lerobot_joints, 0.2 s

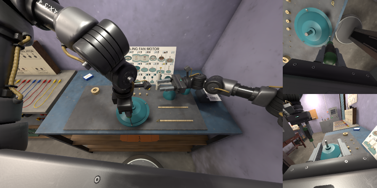R joints 78 43 -99 98 0 45 -109, 510 -62 217, -18 98 -6, 98 19 0, 50. L joints 123 12 -99 137 -64 20 -41, 335 88 217, 0 0 -100, -98 -20 0, 29. Torso joints 696. Base. Head 6 50. Camera 127 7 587, 64 6 -77, 10 -100 0
{"right_j1.pos": 78.4, "right_j2.pos": 43.3, "right_j3.pos": -98.6, "right_j4.pos": 97.9, "right_j5.pos": -0.4, "right_j6.pos": 44.8, "right_j7.pos": -108.5, "right_grip.pos": 46, "left_j1.pos": 122.9, "left_j2.pos": 12.0, "left_j3.pos": -99.3, "left_j4.pos": 137.2, "left_j5.pos": -64.4, "left_j6.pos": 20.1, "left_j7.pos": -41.4, "left_grip.pos": 26, "t1.pos": 695.8, "forward.pos": 0.0, "left.pos": 0.0, "turn_left.pos": 0.0, "pan.pos": 5.7, "tilt.pos": 49.9}

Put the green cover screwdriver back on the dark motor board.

{"right_j1.pos": 78.4, "right_j2.pos": 43.4, "right_j3.pos": -98.7, "right_j4.pos": 98.1, "right_j5.pos": -0.4, "right_j6.pos": 44.8, "right_j7.pos": -108.6, "right_grip.pos": 46, "left_j1.pos": 125.4, "left_j2.pos": 13.0, "left_j3.pos": -97.8, "left_j4.pos": 135.4, "left_j5.pos": -64.8, "left_j6.pos": 24.2, "left_j7.pos": -41.0, "left_grip.pos": 0, "t1.pos": 695.9, "forward.pos": -0.1, "left.pos": 0.0, "turn_left.pos": 0.0, "pan.pos": 5.6, "tilt.pos": 49.9}
